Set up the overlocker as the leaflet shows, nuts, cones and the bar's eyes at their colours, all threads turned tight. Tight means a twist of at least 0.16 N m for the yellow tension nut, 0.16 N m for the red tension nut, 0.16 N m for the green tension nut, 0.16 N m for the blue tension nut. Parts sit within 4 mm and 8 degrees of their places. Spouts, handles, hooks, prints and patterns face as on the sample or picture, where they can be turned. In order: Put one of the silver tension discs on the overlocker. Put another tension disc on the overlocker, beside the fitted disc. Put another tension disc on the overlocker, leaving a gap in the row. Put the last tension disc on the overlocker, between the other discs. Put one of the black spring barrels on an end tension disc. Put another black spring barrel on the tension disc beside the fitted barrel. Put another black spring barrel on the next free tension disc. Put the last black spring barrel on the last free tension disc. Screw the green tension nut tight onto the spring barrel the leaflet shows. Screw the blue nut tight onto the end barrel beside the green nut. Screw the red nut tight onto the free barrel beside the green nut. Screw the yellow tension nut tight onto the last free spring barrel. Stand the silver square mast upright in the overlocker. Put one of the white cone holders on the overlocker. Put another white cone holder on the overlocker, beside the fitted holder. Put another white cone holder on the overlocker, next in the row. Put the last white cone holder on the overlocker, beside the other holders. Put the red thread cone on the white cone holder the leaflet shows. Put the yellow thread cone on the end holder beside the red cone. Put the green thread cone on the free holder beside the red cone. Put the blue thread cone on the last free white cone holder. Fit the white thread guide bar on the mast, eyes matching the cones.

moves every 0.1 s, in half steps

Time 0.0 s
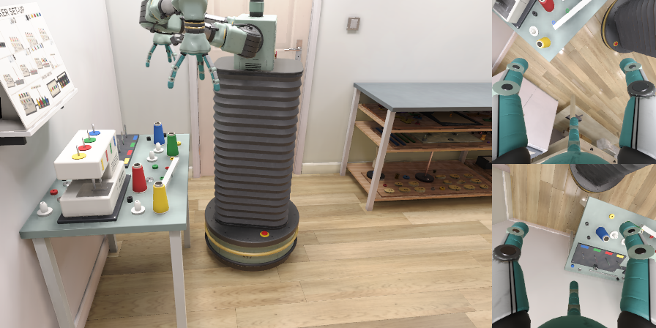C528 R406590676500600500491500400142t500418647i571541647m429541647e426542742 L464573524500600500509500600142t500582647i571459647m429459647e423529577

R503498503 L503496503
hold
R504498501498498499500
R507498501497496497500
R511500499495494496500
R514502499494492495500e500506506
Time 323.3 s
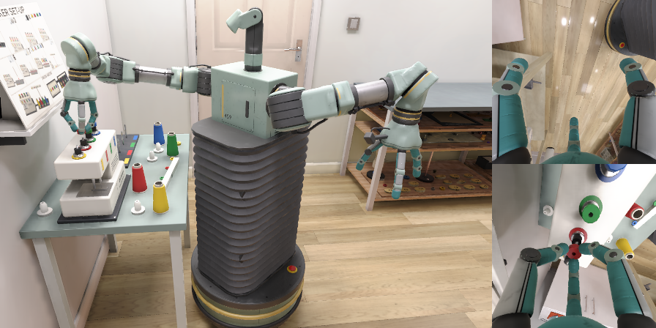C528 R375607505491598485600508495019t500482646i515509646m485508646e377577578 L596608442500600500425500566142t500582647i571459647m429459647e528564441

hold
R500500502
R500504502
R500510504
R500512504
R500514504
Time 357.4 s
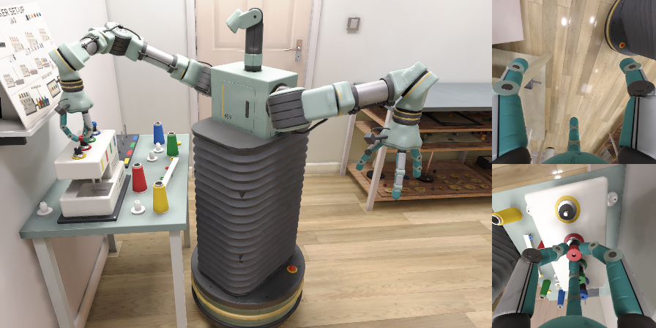C528 R375614504500600500415500553019t500483647i515508647m485509646e388549574 L596608442500600500425500566142t500582647i571459647m429459647e528564441

R502496504500490500500t500501500i499500500m501500500
R502496504500454500500t500498500i501501500m499501500
R502498504500410500500t500497500i502501500m498501500
R500498504500378500500t500496499i503501499m497502499
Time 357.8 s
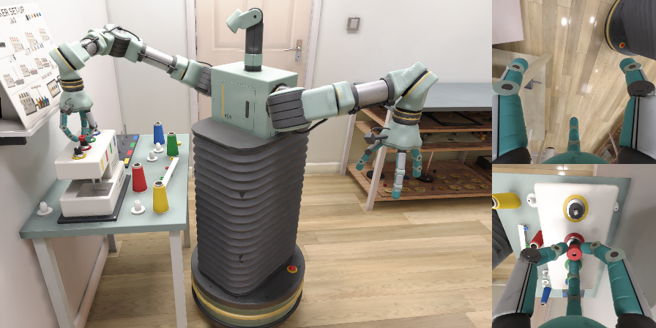C528 R375613504500600500404500527024t500480647i517511647m483510646e387551574 L596608442500600500425500566142t500582647i571459647m429459647e528564441

R500500502500364500500
R500498502500360500500t500498500i503500500m499501500
R500498502500358500500t500499500
R500498502500358500500m499500500
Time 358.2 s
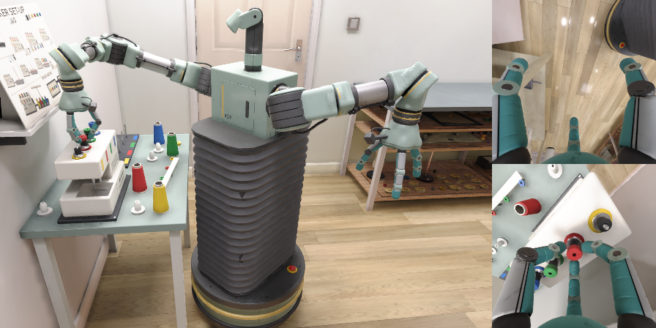C528 R375613504500600500413500450029t500477647i520511647m481512646e383558575 L596608442500600500425500566142t500582647i571459647m429459647e528564441

R500498502500358500500i501501500m499500501
R500498504500358500500
R500498504500358500500
R502498504500358500500
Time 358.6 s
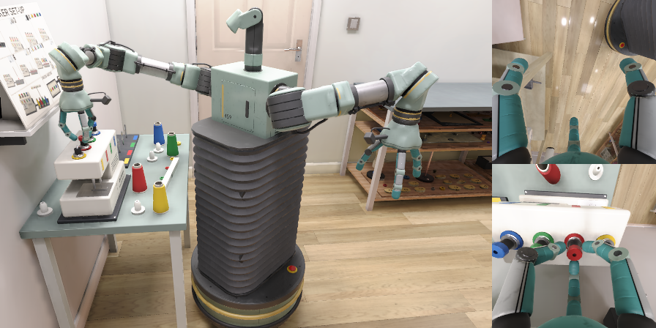C528 R375613504500600500476500403030t500477646i520512647m480512647e381565574 L596608442500600500425500566142t500582647i571459647m429459647e528564441

R502498502500360500500e492552484
R502498502500360500500
R500498502500360500500
R500498502500358500500
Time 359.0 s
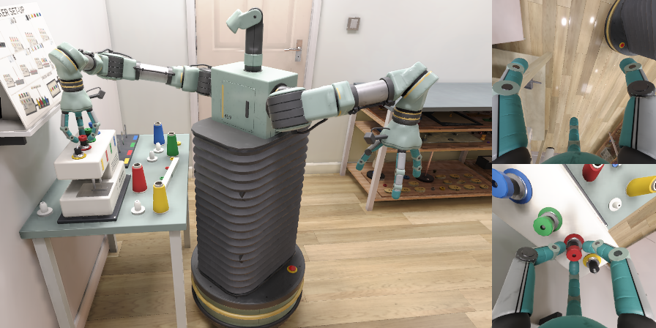C528 R375613504500600500552500415030t500477646i520512647m480512647e380573572 L596608442500600500425500566142t500582647i571459647m429459647e528564441

R500498502500358500500e500530486
R500498502500358500500e500522492
R500498502500358500500e502508494
R502496502500358500500e502502496
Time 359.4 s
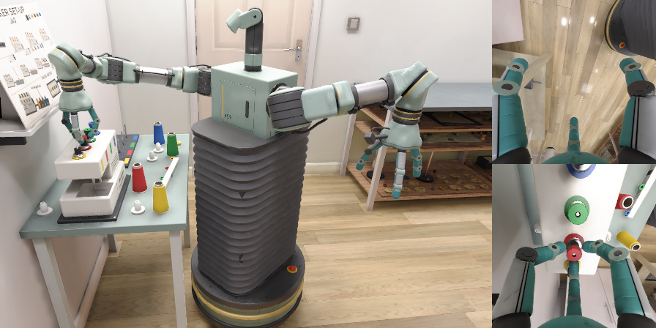C528 R375613504500600500598500479030t500477646i520512647m480512647e379576571 L596608442500600500425500566142t500582647i571459647m429459647e528564441

R502498504500366500500
R502498504498404500500e500504494
R500498502498446500500
hold
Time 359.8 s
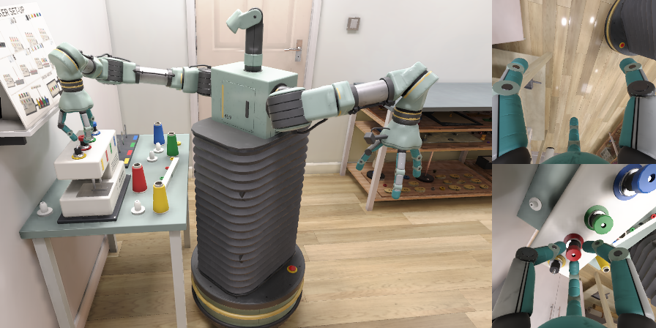C528 R375613504500600500595500530030t500477646i520512647m480512647e379577571 L596608442500600500425500566142t500582647i571459647m429459647e528564441

hold
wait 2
R502498504500502500500t500505500i495497500m505497500
hold
R502496504500504500500m505497500
